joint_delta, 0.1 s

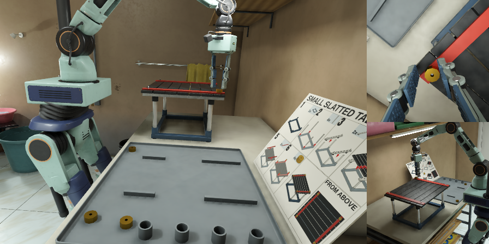R joints -2 34 2 83 -2 63 128, 587 40 264, 0 0 -100, -84 54 0, 35. Torso joints 418. Base. Camera 474 -890 362, -2 96 -28, 100 4 5

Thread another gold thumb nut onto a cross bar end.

R562471513567493462354500 B500500500
